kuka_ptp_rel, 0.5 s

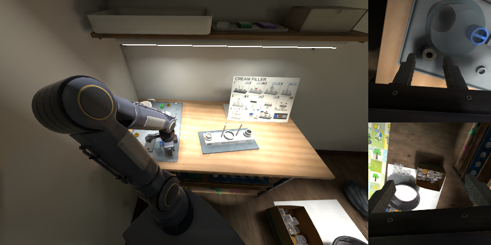R joints -20 -8 -25 102 -24 85 26, 326 -344 242, 0 0 -100, 47 88 0, 110. L joints 13 -6 -19 137 -30 42 -45, 230 350 47, 0 1 -100, 57 82 0, 43. Torso joints 454. Base. Head 43 47. Camera 29 54 647, 50 46 -73, 68 -73 0

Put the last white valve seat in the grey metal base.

L: PTP_REL {A1 1.04, A2 4.27, A3 -1.25, A4 1.17, A5 -1.08, A6 -5.79, A7 0.50}
